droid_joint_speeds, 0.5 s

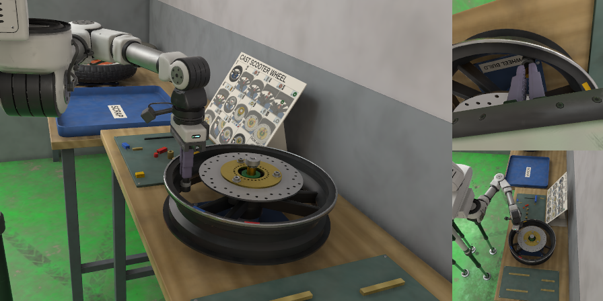R joints -76 93 88 143 88 89 113, 533 23 105, 1 0 -100, 1 100 0, 6. Torso joints 644. Base. Camera 249 -801 541, 38 83 -40, 92 -38 8

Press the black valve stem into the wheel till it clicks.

[0.00, -0.01, 0.05, 0.00, 0.04, -0.02, 0.00, 1.00, -0.002, 0.000, 0.000, 0.000]
